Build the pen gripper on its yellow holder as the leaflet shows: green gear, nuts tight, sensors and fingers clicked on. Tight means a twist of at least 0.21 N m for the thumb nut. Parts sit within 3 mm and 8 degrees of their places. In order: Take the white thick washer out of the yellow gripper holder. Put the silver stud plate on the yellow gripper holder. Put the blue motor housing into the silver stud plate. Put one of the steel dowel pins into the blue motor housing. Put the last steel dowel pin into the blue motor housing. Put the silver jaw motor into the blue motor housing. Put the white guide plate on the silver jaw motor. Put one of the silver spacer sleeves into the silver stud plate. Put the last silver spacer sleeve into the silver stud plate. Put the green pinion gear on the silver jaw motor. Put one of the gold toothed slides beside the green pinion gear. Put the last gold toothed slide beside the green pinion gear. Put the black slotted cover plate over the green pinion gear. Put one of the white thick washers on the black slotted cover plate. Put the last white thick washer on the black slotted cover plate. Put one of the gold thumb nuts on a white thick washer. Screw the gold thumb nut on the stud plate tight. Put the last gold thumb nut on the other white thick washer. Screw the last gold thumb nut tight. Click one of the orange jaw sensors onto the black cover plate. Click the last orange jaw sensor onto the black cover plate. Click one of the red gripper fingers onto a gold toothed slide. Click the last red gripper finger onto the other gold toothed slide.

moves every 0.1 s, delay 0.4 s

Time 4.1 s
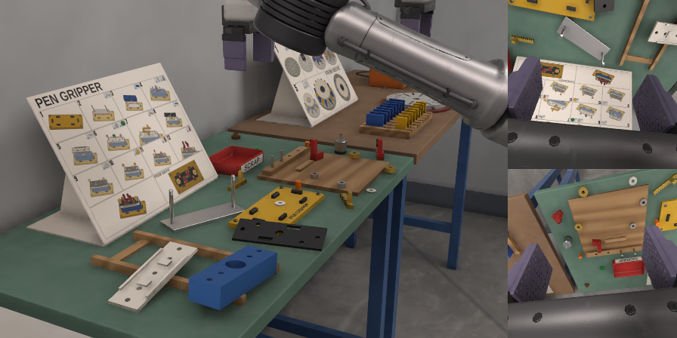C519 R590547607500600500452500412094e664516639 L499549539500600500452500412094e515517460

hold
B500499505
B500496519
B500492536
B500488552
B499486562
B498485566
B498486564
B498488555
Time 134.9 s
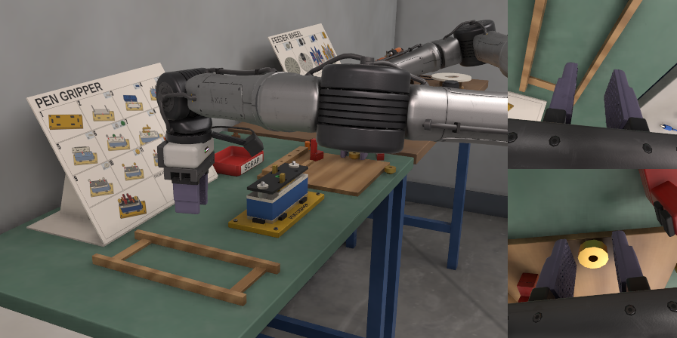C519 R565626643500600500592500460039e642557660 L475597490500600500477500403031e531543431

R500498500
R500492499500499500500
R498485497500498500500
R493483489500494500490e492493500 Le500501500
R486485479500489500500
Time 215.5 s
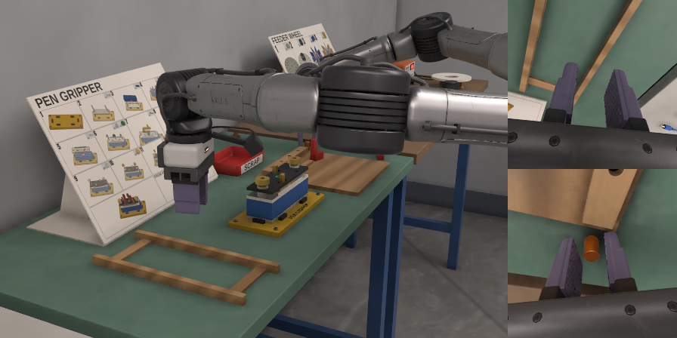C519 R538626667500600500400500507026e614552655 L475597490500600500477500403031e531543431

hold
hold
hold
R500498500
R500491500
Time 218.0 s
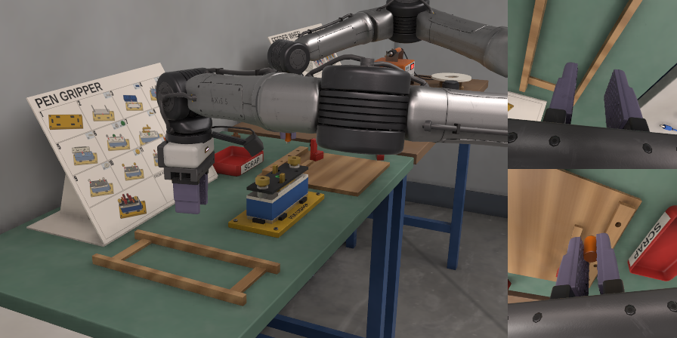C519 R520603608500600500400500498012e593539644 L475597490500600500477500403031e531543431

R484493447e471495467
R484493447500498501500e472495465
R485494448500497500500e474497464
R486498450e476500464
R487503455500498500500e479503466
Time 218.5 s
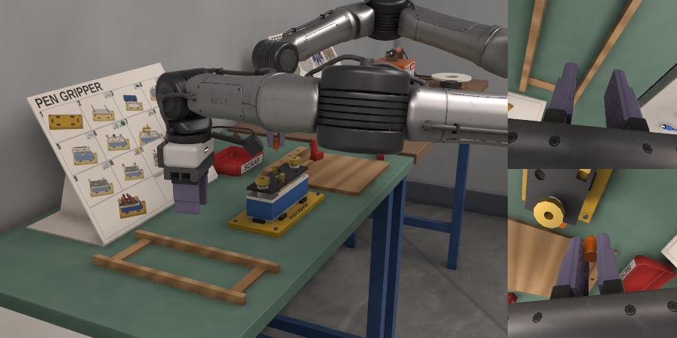C519 R511598578501600500400501493012e574535626 L475597490500600500477500403031e531543431

R491511471e486505477
R496517487
R500513498
hold
R500500500
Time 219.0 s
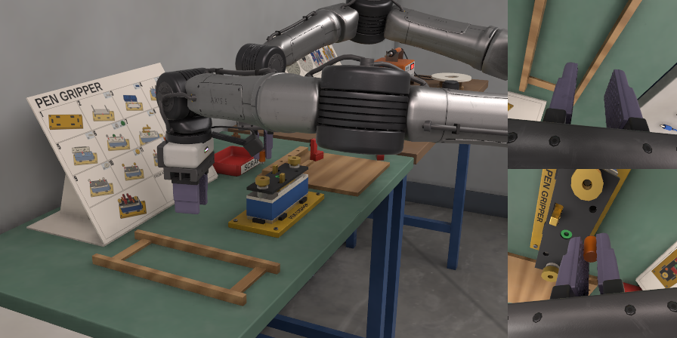C519 R504598555501600501401501489012e564534611 L475597490500600500477500403031e531543431

hold
R500501500
R500505500
R501510500
R501510500
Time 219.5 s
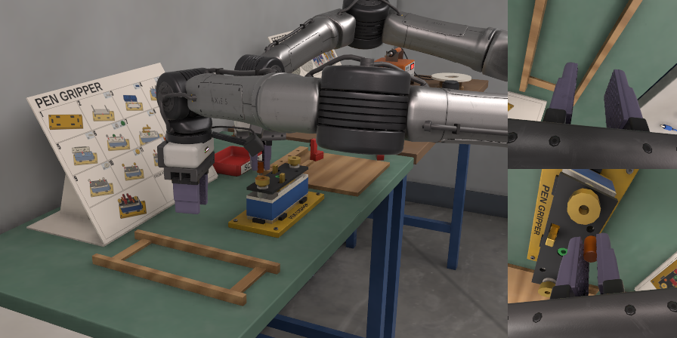C519 R504602554500600501401500489012e561537608 L475597490500600500477500403031e531543431

R500508500
R500507500
R500508500
R500512500
R500516500
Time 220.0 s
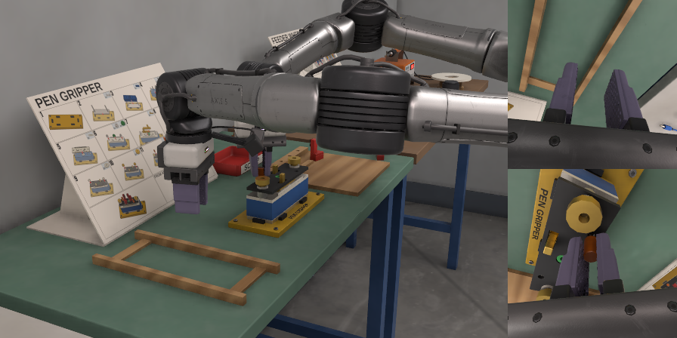C519 R504606554500600501401501489012e561538608 L475597490500600500477500403031e531543431

R500516500500500501500
hold
hold
R500509500500500500500
R500508500
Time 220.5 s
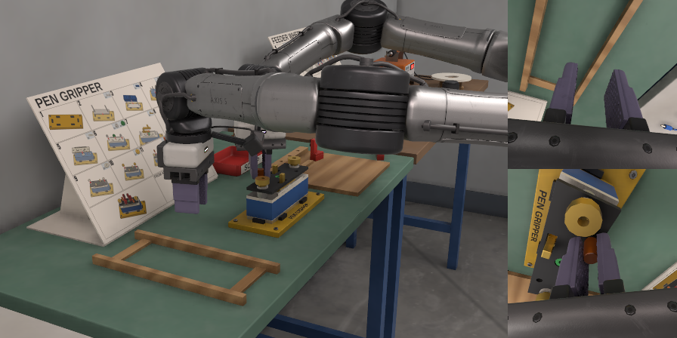C519 R504607554501600500401501489013e561539608 L475597490500600500477500403031e531543431

R500503500
R500498500
R499497500
hold
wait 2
R499497500500500500510
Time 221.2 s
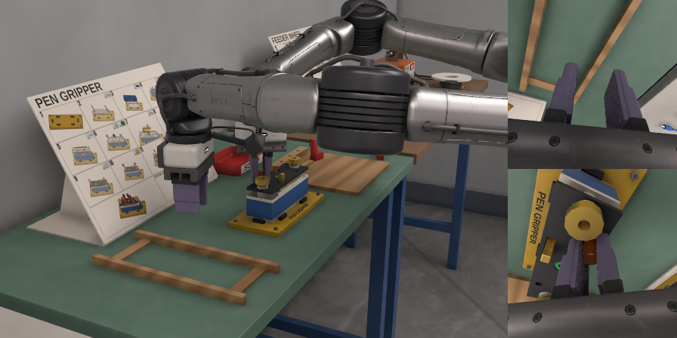C519 R504608554500600500401500489012e561540609 L475597490500600500477500403031e531544430

R499497500500500500508
hold
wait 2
R501501500
R501496500
R500486500
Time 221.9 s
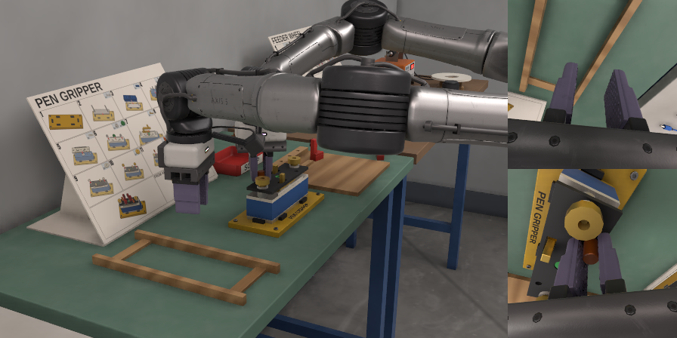C519 R504607554500600500401500489019e561540608 L475597490500600500477500403031e531543431

R500479502500496500500
R503480505500490500500e505488505
R506486509500480500500e508490510
R509494515500470500500
R511500519500463499506
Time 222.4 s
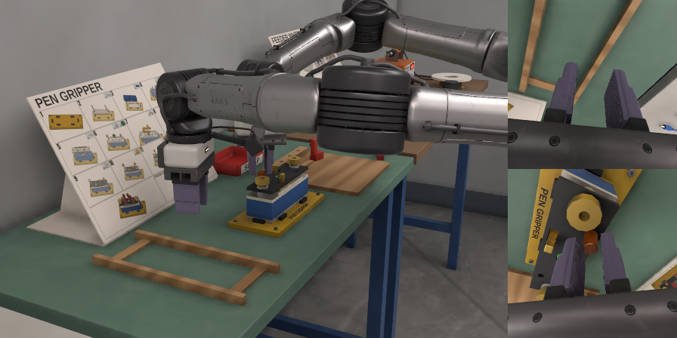C519 R504603554500600500401500488020e561538609 L475597490500600500477500403031e531543431

R512502521500459499500
R512502521500458500500
R512502521500457500500e513504520
R512501521500457500500e514501519
R512501521500457500500e514501518
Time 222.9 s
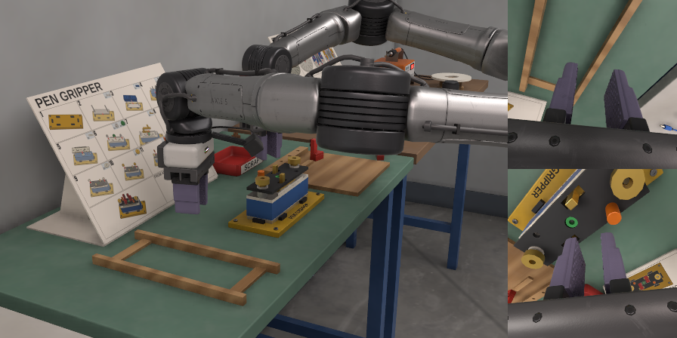C519 R508599561500600500417500444020e565536615 L475597490500600500477500403031e531543430

R512501521500457500500
R513502521500457500500
R513502521501457500500
R512502521501457500500
R512501521500457499500e516502516
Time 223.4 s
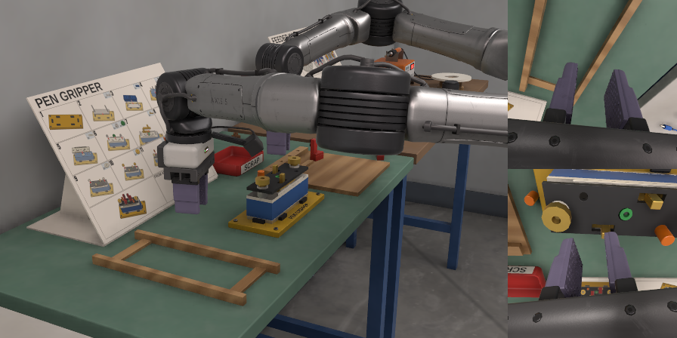C519 R515599573500600500489500401026e574539627 L475597490500600500477500403031e531543430

R512502522500457499500e517502516
R512502521500457500500e517502515
R512504521500458500500
R511513518500463500500
R508529513500473500500
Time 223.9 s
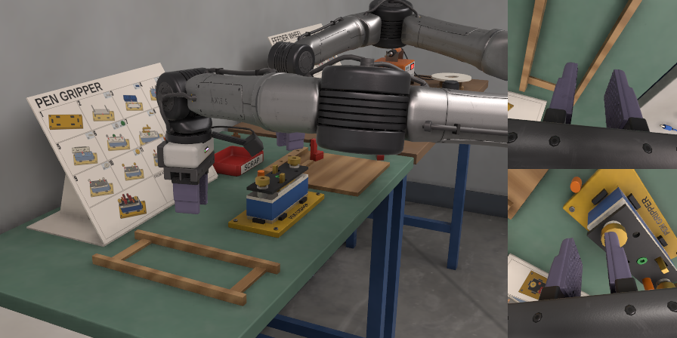C519 R521600583500600500555500417026e581541635 L475597490500600500477500403031e531543430

R504536507500484500500
R502532502500493500500
R500521500
R500510500
hold
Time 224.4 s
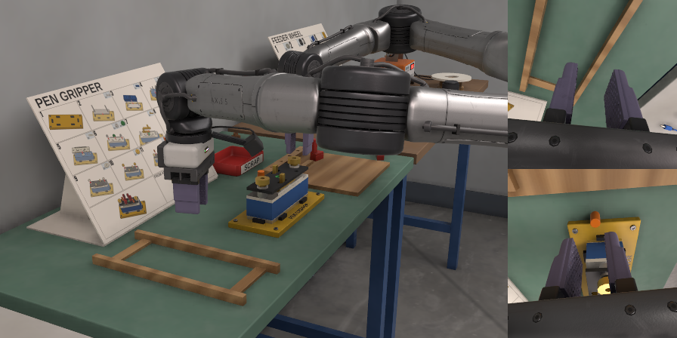C519 R526609592500600500594500465026e589545642 L475597490500600500477500403031e531543431

hold
R500507501e499499499
R500514501
R500519500
R500519500
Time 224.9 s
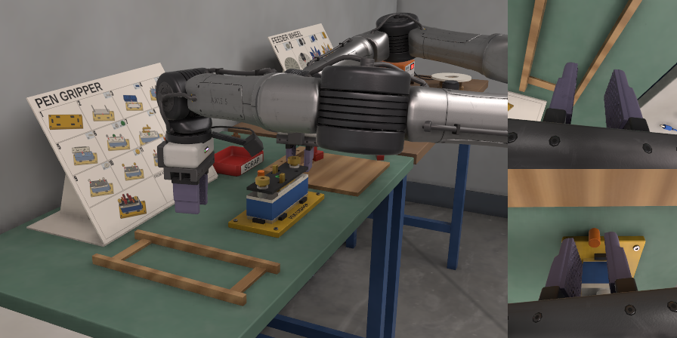C519 R527616592500600500595500468026e588550642 L475597490500600500477500403031e531543431

R500516500
R500510500500500500481
R500505500
hold
hold
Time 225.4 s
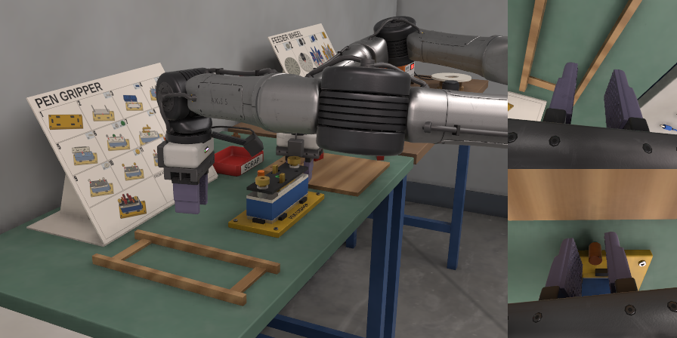C519 R527624592500600500595500468026e587553641 L475597490500600500477500403031e531544431

hold
hold
hold
hold
R500498500
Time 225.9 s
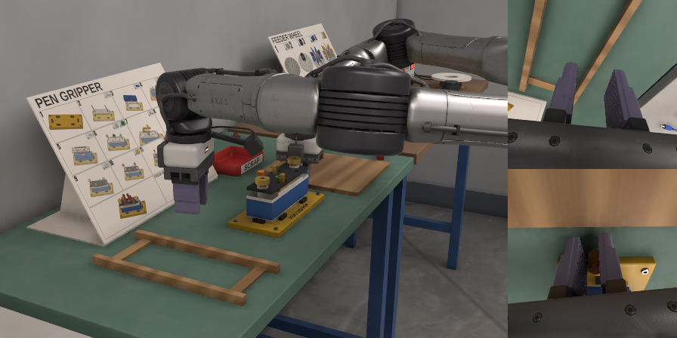C519 R527626592500600500595500468013e587554641 L475597490500600500477500403031e531544431

R500491500
R500482500
R500476500
R500473500
R500471500e503484501
R500471500
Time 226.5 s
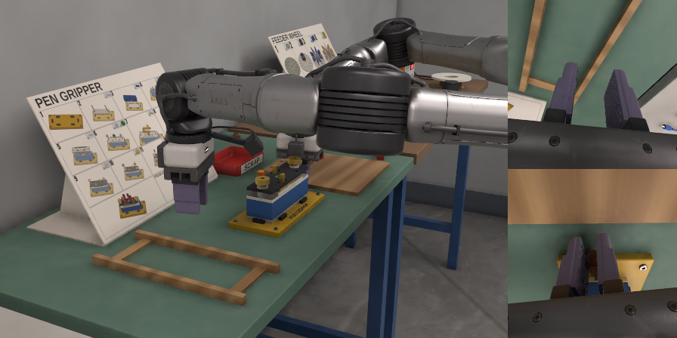C519 R527623592500600500595500468012e587554641 L475597490500600500477500403031e531544430

R500472500501501500500
R500473499500503499500
R499472497500507500500
R499474495500512500500
R499482490500522500500
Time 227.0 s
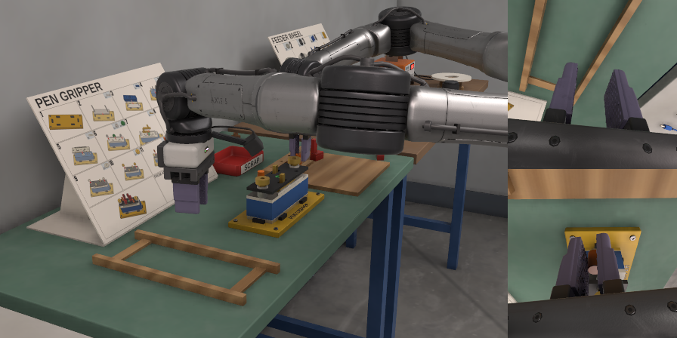C519 R527609592500600500595500468012e589547642 L475597490500600500477500403031e531543431

R499492486500531500500e493491493
R499498484500538500500e491493492
R499499483500541500500e490494491
R498501483500542500500e490496491
R498501482500543500500e490494490
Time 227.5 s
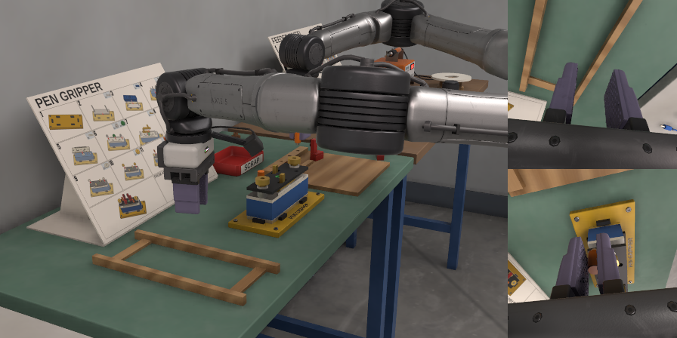C519 R526597588500600500580500440012e588540641 L475597490500600500477500403031e531543431

R499500482499543500500
R499499482499543500500
R499500483500543500500
R498501482500543500500e490494489
R498501482500543500500e490492488
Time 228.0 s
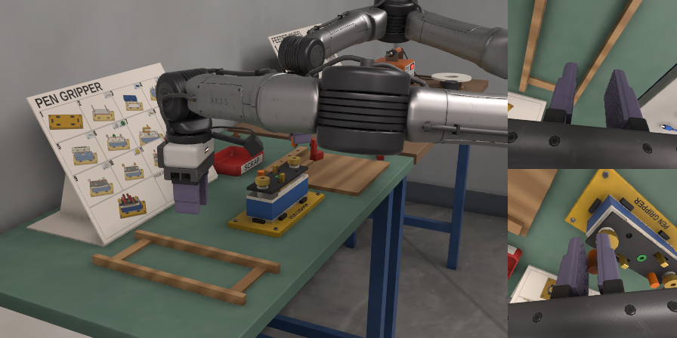C519 R526597580500600500524500403012e584538637 L475597490500600500477500403031e531544431

R499500483500542500500
R499501485500537500500
R499503487500531500500
R500510492500520500500
R500516496499510500500
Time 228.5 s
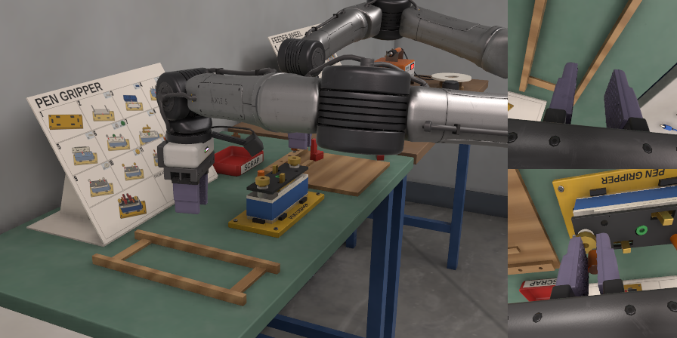C519 R525597571500600500449500414012e579535631 L475597490500600500477500403031e531543431

R500513499
R500505500500501500500
hold
hold
R500505501
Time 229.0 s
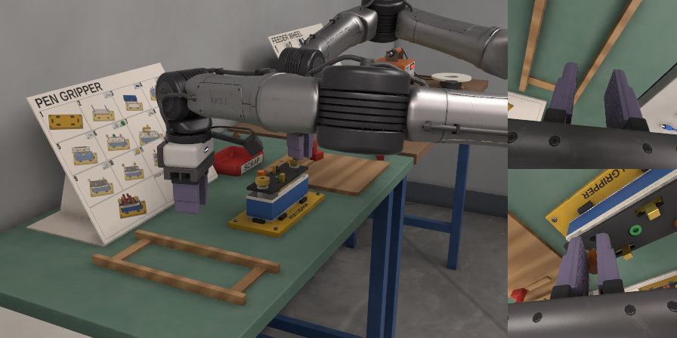C519 R525602566501600500420500440012e575536628 L475597490500600500477500403031e531543431

R501511501
R501512500e498501498
R500508500e498500498
R499506500500500501500
R500508500
R500512500
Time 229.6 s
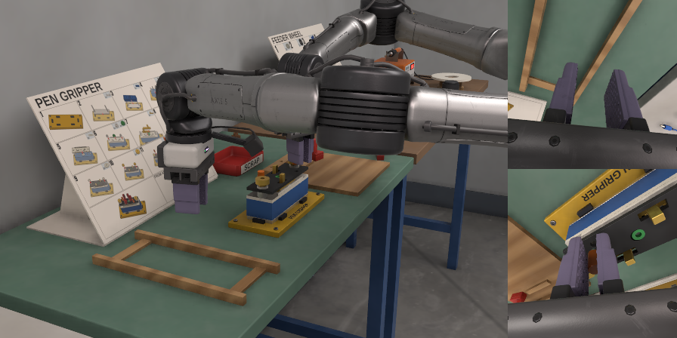C519 R525605566500600500420500440012e574538627 L475597490500600500477500403031e531543431

R500516500
R500512500
hold
hold
R500507500
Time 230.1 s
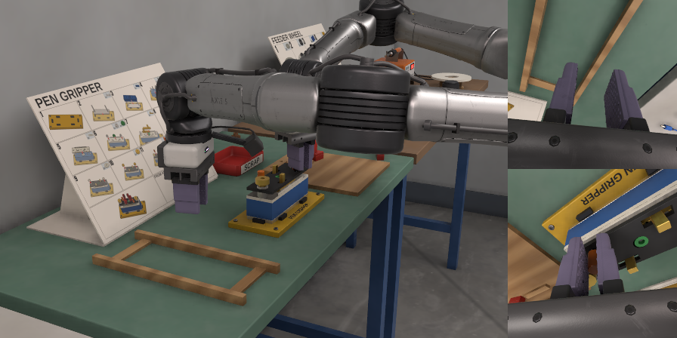C519 R525607566499600500420500440013e574539627 L475597490500600500477500403031e531543431

R500503500
R500500500
R500497500
hold
R500496500
hold
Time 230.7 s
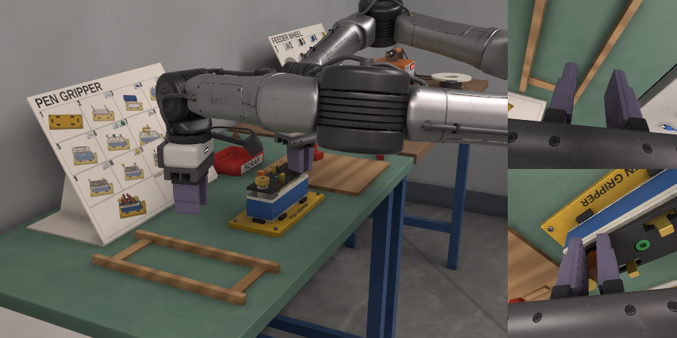C519 R525608566499600500420500440012e574539627 L475597490500600500477500403031e531543430

hold
R500497500500501500510
R500497500500501500508
hold
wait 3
R500496500
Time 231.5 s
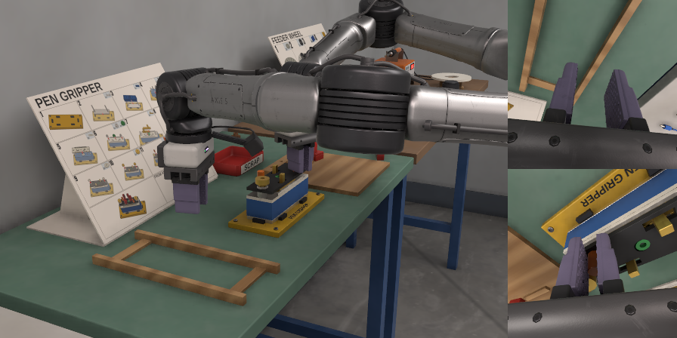C519 R525608566500600500419500441012e574539627 L475597490500600500477500403031e531543431

R500487500
R501481505500499500500
R503481515
R506488528500498500500
R508498541500497500500e525501524
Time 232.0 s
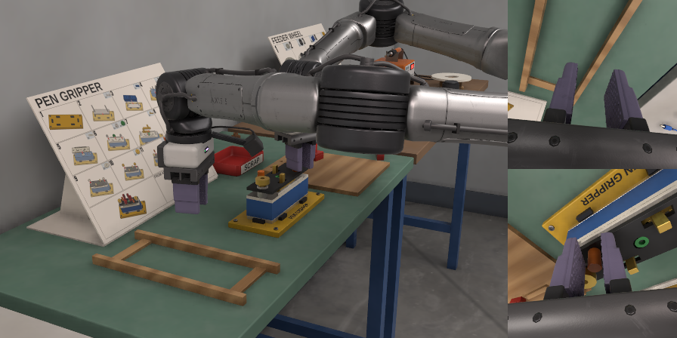C519 R525606566500600500419500441020e574538627 L475597490500600500477500403031e531543431

R510506550500497499508e531503528
R510507553500497499500
R510507553500497500500
R509508553501496500500
R510508553501496500500
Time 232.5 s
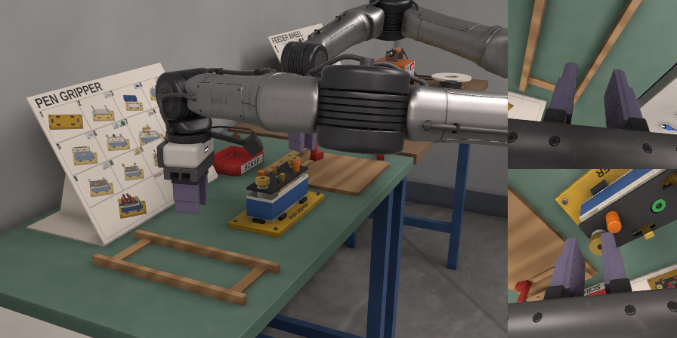C519 R527600579500600500421500438020e586536638 L475597490500600500477500403031e531543430

R510507552500497500500e531507518
R510507553500497500500
R509507553501497500500
R509508551501497500500
R509507549500497500500
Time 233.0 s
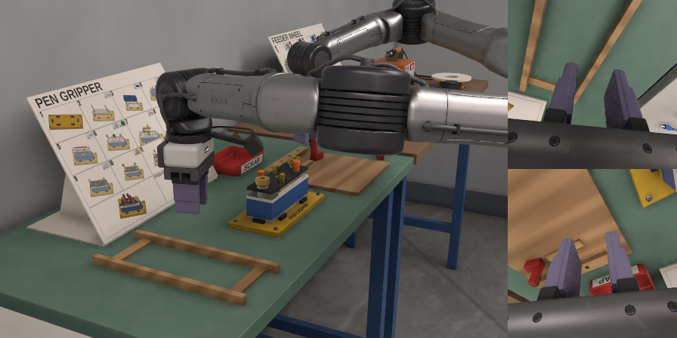C519 R533604607500600500426500433028e603542650 L475597490500600500477500403031e531543430

R508506542500497500500
R506505532e512502504
R504503519501499500500
hold
R500500501500499500500
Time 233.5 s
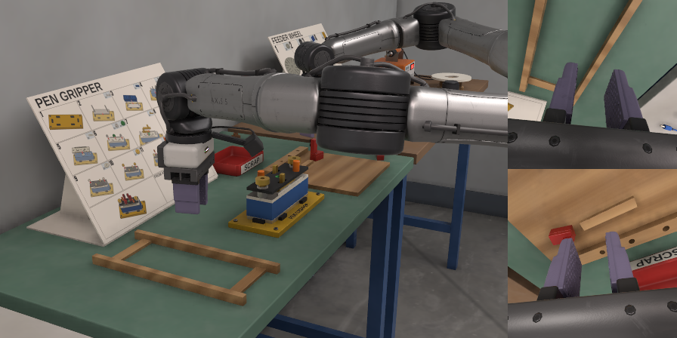C519 R537607631500600500429500430028e614546655 L475597490500600500477500403031e531543430

hold
hold
hold
R500508500
R500516500
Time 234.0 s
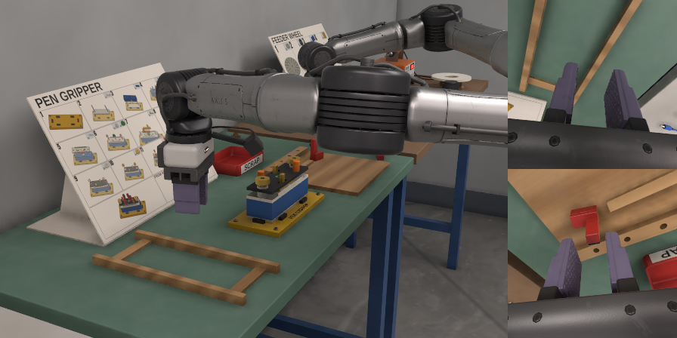C519 R540608641500600500431500428028e618546656 L475597490500600500477500403031e531543430

R500522500
R500523500
R500519500
R501512500500501500479
R500506500
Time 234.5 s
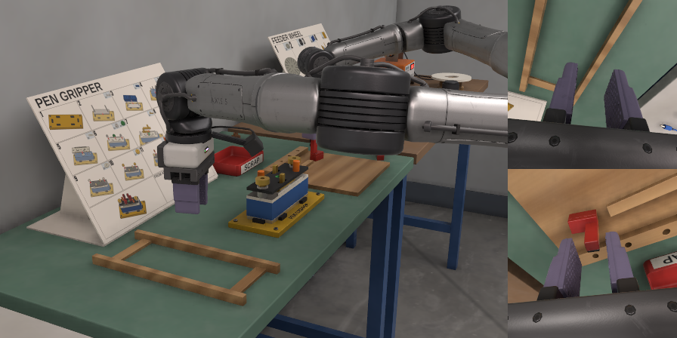C519 R539614640500600500431500428028e617548656 L475597490500600500477500403031e531543431

R500502500500500500500
hold
hold
hold
R500498500
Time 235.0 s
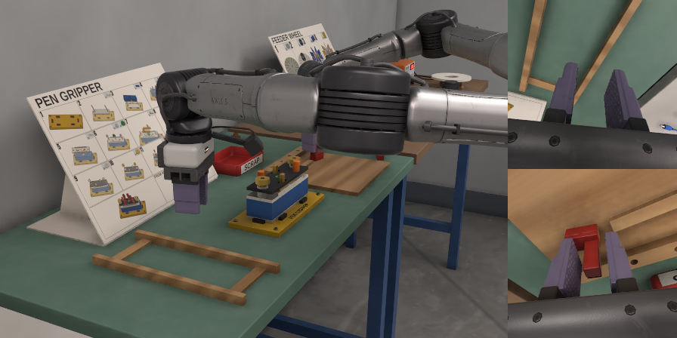C519 R539620641500600500430500428023e616550656 L475597490500600500477500403031e531543431

R500491500
R499483498500499500500
R497480492500494500500
R495481483500488500500e493490497
R491483471500480500500
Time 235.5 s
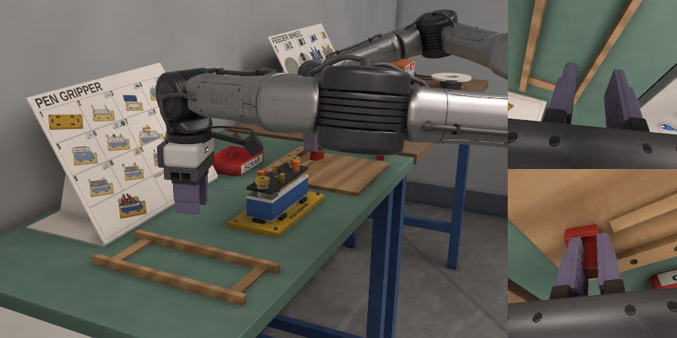C519 R540619640500600500431500428013e616550656 L475597490500600500477500403031e531543431

R488484461500473500500
R486484453500468500500
R484483449500465500500e470488486
R484483447500464499500e467487483
R484483447500464500500e467488481
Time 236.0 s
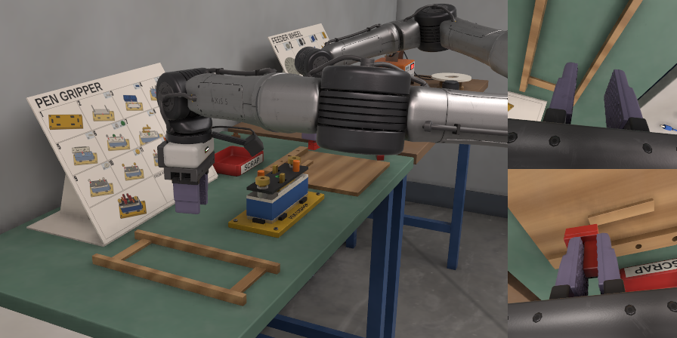C519 R536609629500600500453500412013e612546654 L475597490500600500477500403031e531543431

R484483447500464500500e467489479
R484482447500464500500e467489477
R484482448500464500500e466490474
R484483448499464500500e467490472
R485483448499465500500
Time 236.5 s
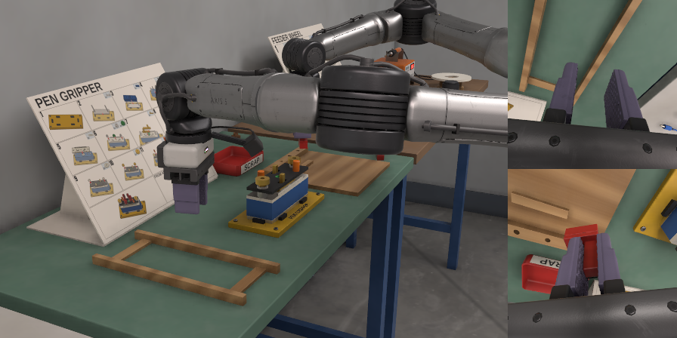C519 R528601605500600501509501400013e599541647 L475597490500600500477500403031e531543431

R485483450500466500500
R487487456500470500500
R489491465500475500500
R493503478500484500500
R497513489500492500500e492503491
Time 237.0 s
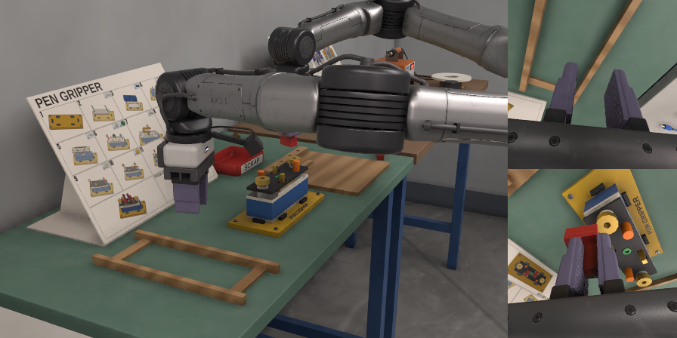C519 R520592578500600500568500426013e581535634 L475597490500600500477500403031e531543431

R499512496
hold
hold
hold
hold
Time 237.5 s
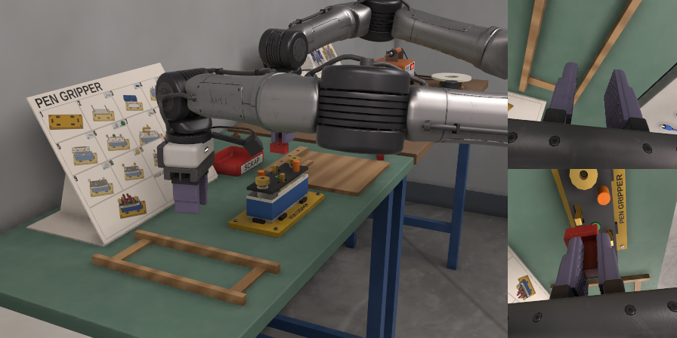C519 R516592564500600500588500452013e571535623 L475597490500600500477500403031e531543431

R500505500
R500511500500499500500
R501514500
R501512500499499500500
R501509501
R500507501
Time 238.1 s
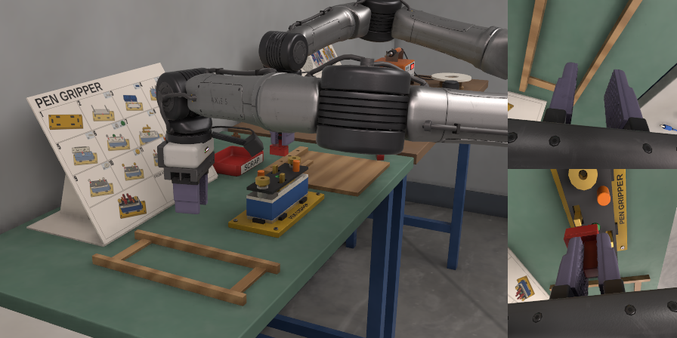C519 R515594564500600500588500452013e571537623 L475597490500600500477500403031e531543431

R500507500
R500509499
R500513499
R501517499
R501521499
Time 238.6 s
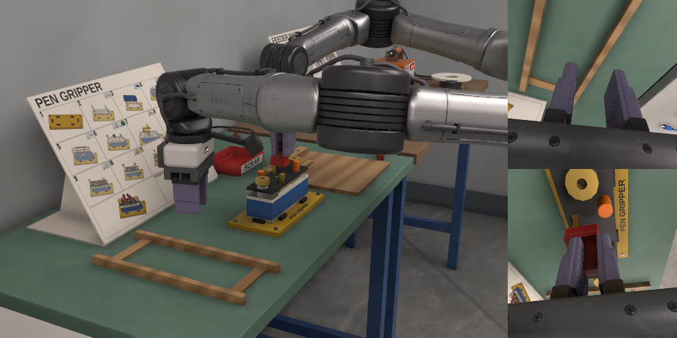C519 R516599564500600499588500453013e571539624 L475597490500600500477500403031e531543431

R501523500500500499500
hold
hold
hold
hold
